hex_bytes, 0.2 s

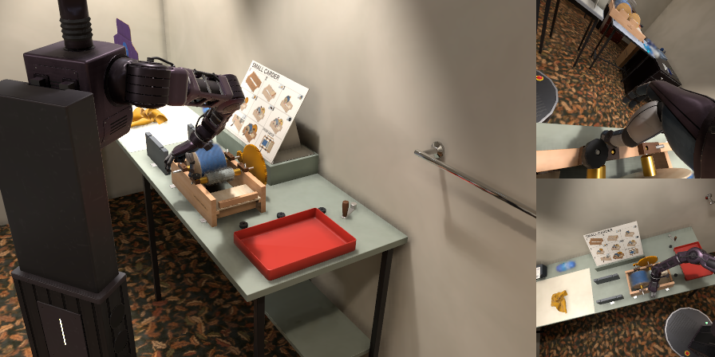R -279 826 1613, -9 100 0, -100 -9 0, 58, tips 24 8 104, 20 79 105, 5 79 105, -8 33 55, -18 33 50. Base. Camera 963, 1 47 88, 100 -1 0

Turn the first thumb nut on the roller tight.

85876C7F680080080032B7BF7F57FF800800800800800800800800800800800800801803803
